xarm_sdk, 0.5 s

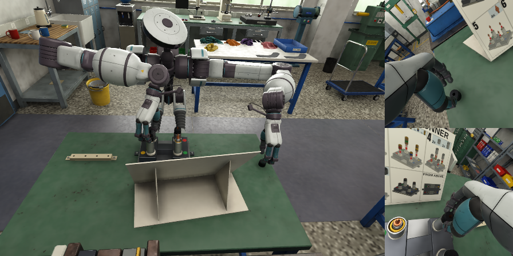R 693 -61 146, 0 2 -100, 84 -54 -1, 22, tips 20 37 153, 34 80 154, 8 80 154. L 727 454 64, 0 0 -100, -100 0 0, 39, tips 22 -28 153, 33 -87 155, 9 -88 155. Base. Camera 1422 33 717, -81 9 -58, 7 100 6
right.set_servo_cartesian([692.9, -61.2, 146.4, -179.4, -1.2, 57.5])
right.set_gripper_position(159)
right.move_thumb(20.3, 37.0, 152.8)
right.move_index(33.6, 79.6, 154.3)
right.move_middle(8.5, 79.9, 154.4)
left.set_servo_cartesian([727.0, 453.7, 63.6, 180.0, 0.0, -89.8])
left.set_gripper_position(279)
left.move_thumb(22.1, -28.3, 152.7)
left.move_index(33.3, -87.5, 154.5)
left.move_middle(8.9, -88.2, 154.8)
base.move(0.0, 0.0, 0.0)

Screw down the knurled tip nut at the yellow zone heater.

right.set_servo_cartesian([694.8, -60.3, 146.2, -180.0, 0.1, -0.8])
right.set_gripper_position(55)
right.move_thumb(22.3, 50.3, 149.5)
right.move_index(32.6, 73.5, 152.1)
right.move_middle(8.4, 73.9, 152.5)
left.set_servo_cartesian([726.8, 454.1, 63.6, 180.0, -0.1, -89.8])
left.set_gripper_position(278)
left.move_thumb(21.9, -28.2, 152.7)
left.move_middle(8.2, -88.8, 154.1)
base.move(-0.1, 0.2, 0.0)
